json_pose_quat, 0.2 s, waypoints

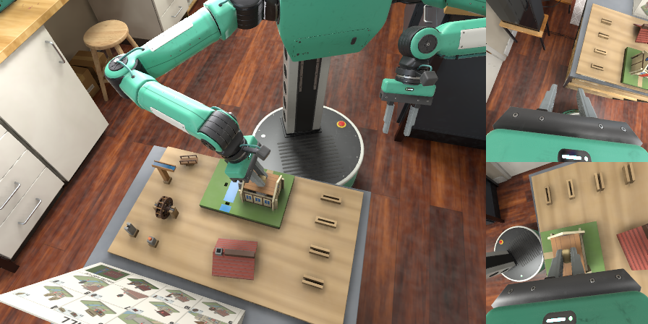R 538 -283 115, 12 40 -91, 90 -43 -8, 15. L 494 77 186, 50 -18 -85, -34 -94 0, 40. Camera 987 -314 848, -57 -1 -82, 11 99 -9
{"right": {"position": [0.538, -0.283, 0.115], "rotation": [0.144, -0.831, -0.513, -0.159], "gripper": 0.015}, "left": {"position": [0.494, 0.077, 0.186], "rotation": [0.050, 0.946, -0.165, 0.274], "gripper": 0.040}}

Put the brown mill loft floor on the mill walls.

{"right": {"position": [0.538, -0.283, 0.111], "rotation": [0.164, -0.830, -0.509, -0.159], "gripper": 0.000}}
